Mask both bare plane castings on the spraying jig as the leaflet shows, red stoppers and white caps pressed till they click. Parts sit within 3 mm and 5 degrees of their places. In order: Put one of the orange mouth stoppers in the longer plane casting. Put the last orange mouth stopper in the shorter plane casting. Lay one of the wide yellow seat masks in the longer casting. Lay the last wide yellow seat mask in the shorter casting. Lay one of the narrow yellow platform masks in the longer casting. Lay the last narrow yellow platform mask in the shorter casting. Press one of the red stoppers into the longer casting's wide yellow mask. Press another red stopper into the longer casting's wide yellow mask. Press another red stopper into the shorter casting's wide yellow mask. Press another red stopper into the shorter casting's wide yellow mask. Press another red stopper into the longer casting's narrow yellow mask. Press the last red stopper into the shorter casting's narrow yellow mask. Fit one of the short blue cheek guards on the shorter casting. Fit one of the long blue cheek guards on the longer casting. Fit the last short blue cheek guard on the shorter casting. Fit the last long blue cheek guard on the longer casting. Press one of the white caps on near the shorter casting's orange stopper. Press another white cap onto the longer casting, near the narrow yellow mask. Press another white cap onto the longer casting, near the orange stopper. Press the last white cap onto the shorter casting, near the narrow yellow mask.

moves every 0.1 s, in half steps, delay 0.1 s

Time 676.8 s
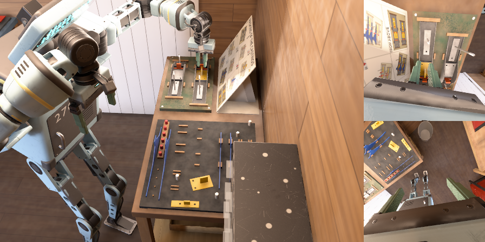C544 R441663420500600500453500412110e383644384 L514743582500600500405500530019e452688628

L498498389500528502500e562504452
L498502389500528500500
L499502389500528498500
L498508389500530500500
L497508387498530500500
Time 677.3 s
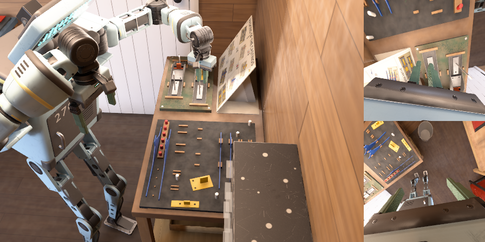C544 R441663421500600500453500412110e383644384 L513743552500600501416500554019e469690614

L497512387498528500500
L498514389500528500500e552504417
L498514389500528500500
L498512389500528500500
L498516389500528500500
